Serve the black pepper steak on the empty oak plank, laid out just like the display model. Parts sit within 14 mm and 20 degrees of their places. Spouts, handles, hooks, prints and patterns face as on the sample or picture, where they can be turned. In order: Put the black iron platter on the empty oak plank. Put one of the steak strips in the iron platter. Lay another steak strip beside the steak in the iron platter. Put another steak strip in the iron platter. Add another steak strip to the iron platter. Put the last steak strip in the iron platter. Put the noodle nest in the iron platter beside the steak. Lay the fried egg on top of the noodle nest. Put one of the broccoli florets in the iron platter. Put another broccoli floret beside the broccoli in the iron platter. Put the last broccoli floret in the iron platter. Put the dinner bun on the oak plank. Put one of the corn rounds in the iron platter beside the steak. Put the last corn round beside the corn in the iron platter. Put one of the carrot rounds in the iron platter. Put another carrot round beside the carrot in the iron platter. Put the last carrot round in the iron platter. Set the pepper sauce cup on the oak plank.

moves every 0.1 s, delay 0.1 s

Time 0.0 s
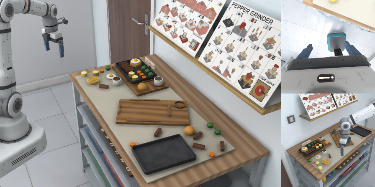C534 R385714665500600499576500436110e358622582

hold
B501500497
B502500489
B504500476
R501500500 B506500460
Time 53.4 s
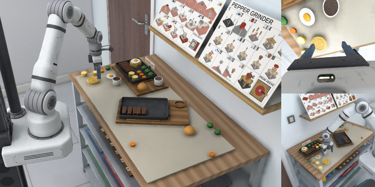C534 R434760688500600500527500404092e410638621

R479519524501498500500
R492518510
R499511502
R501504500
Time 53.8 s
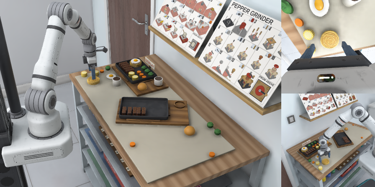C534 R426767697500600500530500405092e406645630

hold
hold
R500500500
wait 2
R500501500
hold
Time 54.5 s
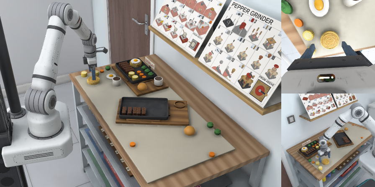C534 R426767697500600501530501405092e407645631

R500500500
hold
R500501500
R502507497
R504514495499500500500
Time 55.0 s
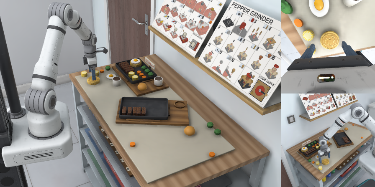C534 R426768697500600501530501405092e407645631

R504519496
R502519499500500500476
R500514500
hold
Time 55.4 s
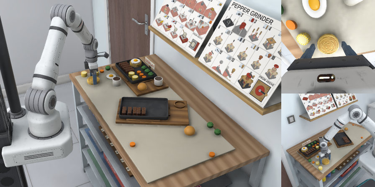C534 R428775695500600500530500405087e408648634

R500501500
hold
hold
R500500500500500500497
hold
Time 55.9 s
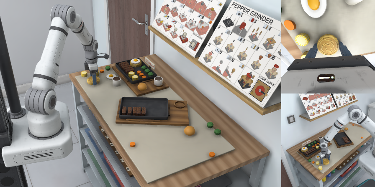C534 R428776695500600500530500405071e409649634

hold
R500492500
R502482497500499500500
R512473485500497500500
R524470472500494500500
R535473460500492500500
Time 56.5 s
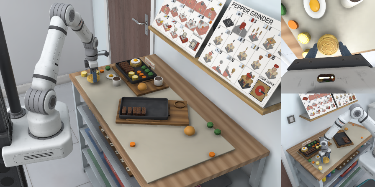C534 R429770693500600500532500405070e409645630

R540479454500490500500
R542486451499489500500
R543489450499487500500
R544491450499487500500
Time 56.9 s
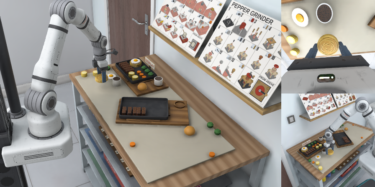C534 R444761676500600500544501410071e414637616

R544492449500487499500
R544494449500487499500
R544495449499487499500
R544497449499488500500
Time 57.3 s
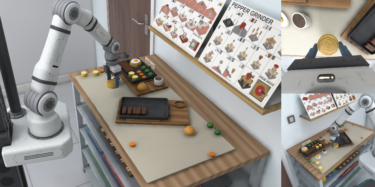C534 R462758655500600501560501420071e420632604

R544499450499489500500
R540505455500491499500
R533510462499493499500
R520515477
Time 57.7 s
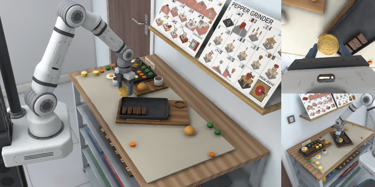C534 R479757635500600501571501430071e427632595

R508516491
R501511499
hold
hold
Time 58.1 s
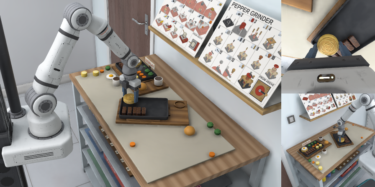C534 R484763629500600500574500432071e432634595

hold
R500504501
R501509501
R501514501
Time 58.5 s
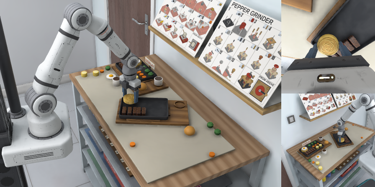C534 R484764629500600500574500432070e432635595

R501515500
R500513500
R500509500500500500507
hold
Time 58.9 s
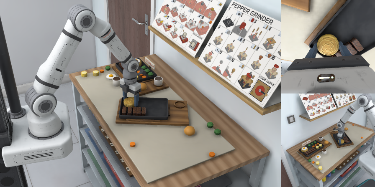C534 R484769629500600500574500432070e436637598

hold
R500500499
hold
R500500500
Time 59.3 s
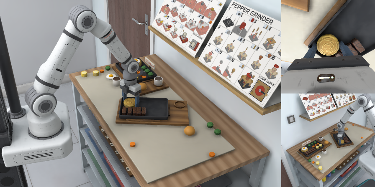C534 R484771629500600500574500432077e437638598

hold
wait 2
R500491500
R498482504
R492474518
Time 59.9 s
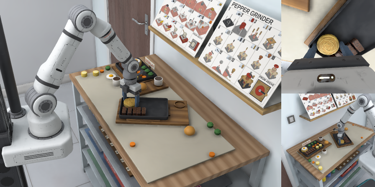C534 R485769629500600500574500432077e436637598

R485473535
R480477550
R477483558
R475490561
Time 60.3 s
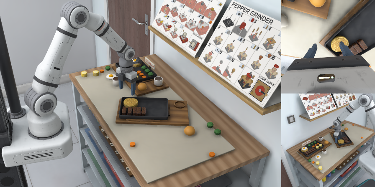C534 R478759645500600499574499432077e429634600

R474494562
R474496562
R475497562
R475499562501499501500
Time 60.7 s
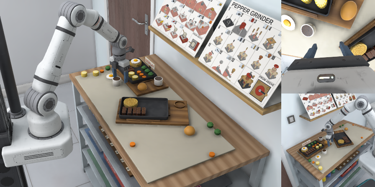C534 R468756670500600499574499432077e424638611

R475502562
R475505562501500500500
R476510560
R479519551
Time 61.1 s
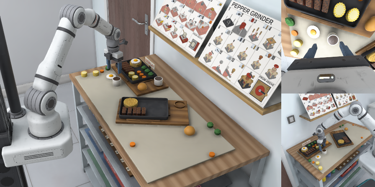C534 R458757696500600499574499433077e421646625

R484526538
R492525522
R498519508
R500510501
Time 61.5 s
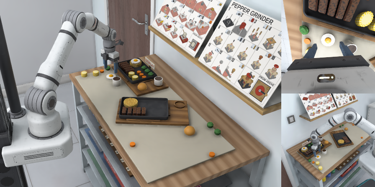C534 R453767710500600499574499432077e420657638

R500504499
hold
hold
hold
hold
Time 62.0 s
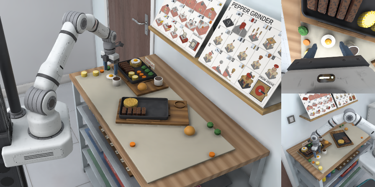C534 R453769709500600500574500433077e421658638

R500508499
R500516499
R500520500
R500519500500500500480
R500512500
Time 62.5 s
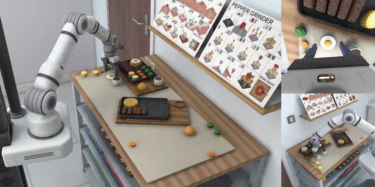C534 R453774709500600500574500433077e421661640

R500506500
hold
hold
R500500500500500500497
